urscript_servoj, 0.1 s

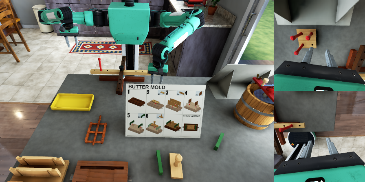R joints 106 80 -84 127 -75 105 41, 404 -385 284, 0 0 -100, 15 -99 0, 46. L joints 110 29 -118 80 110 -76 35, 687 187 186, 0 0 -100, -17 -99 0, 40. Torso joints 587. Base. Camera 1465 60 787, -76 1 -65, -1 100 2
servoj([1.8461, 1.4010, -1.4689, 2.2239, -1.3038, 1.8348, 0.7088]) # right
rq_move(149) # right
servoj([1.9137, 0.5015, -2.0564, 1.3953, 1.9254, -1.3232, 0.6057]) # left
rq_move(162) # left
set_torso([0.587])
set_base([0.000, 0.000, 0.0000])

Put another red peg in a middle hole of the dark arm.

servoj([1.8469, 1.4012, -1.4684, 2.2233, -1.3030, 1.8357, 0.7085]) # right
servoj([1.8838, 0.5137, -2.0847, 1.3035, 1.9298, -1.3103, 0.6734]) # left
